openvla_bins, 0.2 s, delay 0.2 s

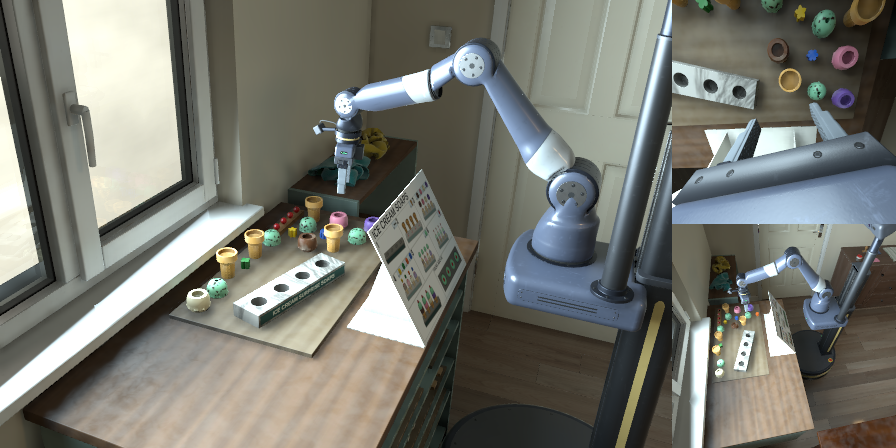R 21 -110 1752, -8 89 44, 16 -43 89, 73. Base. Camera 900, 2 -90 -44

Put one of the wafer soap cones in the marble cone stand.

120 153 148 126 134 126 160 128 128 128
